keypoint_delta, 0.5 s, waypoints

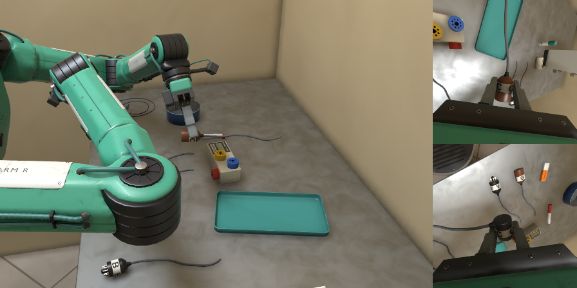R -232 501 794, 22 92 31, 2 -33 95, 30. L -55 485 800, 27 79 -55, 8 -59 -80, 30. Camera 681, 0 54 84, 100 0 0

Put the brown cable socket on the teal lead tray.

R499574490491499455489531400 L586519385501565613495516612
